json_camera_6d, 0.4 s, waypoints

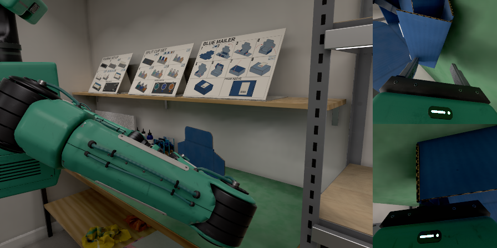R 72 278 908, 55 67 49, -56 -14 82, 18. L -76 205 1128, 79 62 -6, -39 56 74, 82. Base. Camera 473, -3 -98 -19
{"right": {"position": [0.072, 0.278, 0.908], "rotation": [-0.620, 0.725, -0.301, -0.559, -0.139, 0.817], "gripper": 0.018}, "left": {"position": [-0.076, 0.205, 1.128], "rotation": [-0.485, 0.556, -0.675, -0.385, 0.557, 0.736], "gripper": 0.082}, "base": [0.000, 0.000, 0.000]}

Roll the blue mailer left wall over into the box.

{"right": {"position": [0.074, 0.286, 0.909], "rotation": [-0.610, 0.737, -0.291, -0.552, -0.131, 0.824], "gripper": 0.018}, "left": {"position": [-0.061, 0.211, 1.102], "rotation": [-0.367, 0.627, -0.687, -0.377, 0.575, 0.726], "gripper": 0.055}, "base": [0.000, 0.000, 0.000]}
